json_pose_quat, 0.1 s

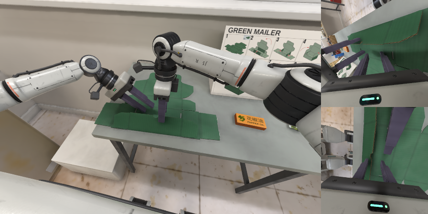R 453 73 46, -15 0 -99, 99 4 -15, 47. L 486 148 34, 4 -71 -70, -3 70 -71, 44. Base. Head 12 50. Camera 144 16 464, 63 14 -76, 21 -98 0
{"right": {"position": [0.453, 0.073, 0.046], "rotation": [0.055, -0.690, -0.720, 0.052], "gripper": 0.047}, "left": {"position": [0.486, 0.148, 0.034], "rotation": [0.014, -0.022, 0.922, -0.387], "gripper": 0.044}, "base": [0.000, 0.000, 0.000], "head": [0.211, 0.871]}

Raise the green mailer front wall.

{"right": {"position": [0.456, 0.072, 0.039], "rotation": [0.048, -0.692, -0.719, 0.049], "gripper": 0.045}, "left": {"position": [0.482, 0.148, 0.027], "rotation": [0.004, -0.023, 0.923, -0.384], "gripper": 0.046}}
